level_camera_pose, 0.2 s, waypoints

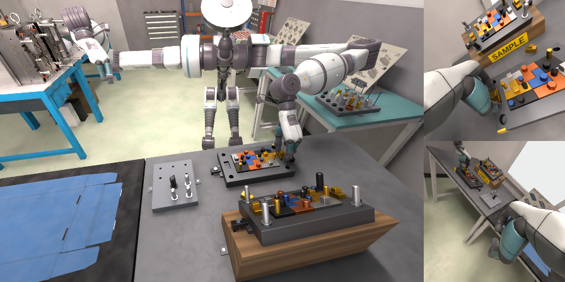R -447 326 790, 0 100 -1, 57 0 -82, 10, tips 24 37 133, 26 80 136, 9 54 93. L 272 518 542, 0 100 0, -27 -1 96, 16, tips 22 -32 153, 23 -86 155, 8 -51 83. Base. Camera 573, -1 64 77, 100 1 0
R388581448500600499557500418010t500500500i500500500m500500500 L568629386500600500473499596016t500500500i500500500m500500500 B500500500

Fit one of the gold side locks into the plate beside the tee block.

R388581448500600499557500418009i500499500m500500499 L568629386500600500473499596002t501491498i501509498
